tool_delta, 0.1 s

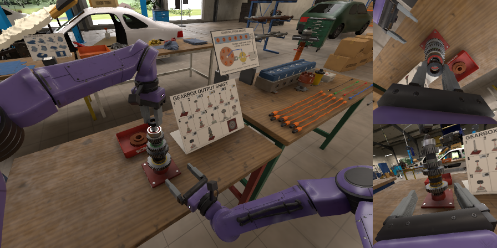R -25 506 340, -66 -3 75, 75 0 66, 93. L -118 332 444, 0 100 0, -93 0 38, 38. Base. Camera 619, 0 62 79, 100 0 0

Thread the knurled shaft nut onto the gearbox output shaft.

R500500500500500500500 L500500508500500500490 B500500500
